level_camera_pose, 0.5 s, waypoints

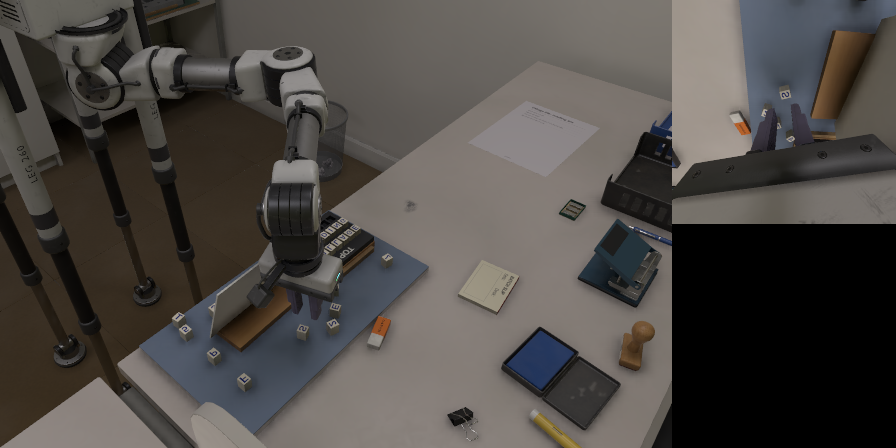R -41 664 568, 5 99 12, -93 0 37, 21. Camera 1494, 0 65 76, 100 -1 0
R490666392505599512407500537021

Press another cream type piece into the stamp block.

R488670390505599512407500537021
